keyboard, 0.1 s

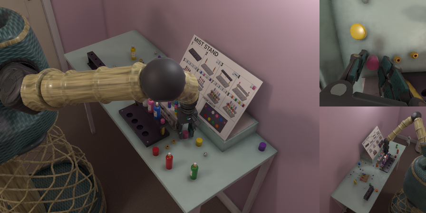R 117 1086 913, 0 100 -1, -97 0 -25, 40. Base. Camera 1901, 0 71 70, 100 0 0

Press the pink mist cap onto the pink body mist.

> x1
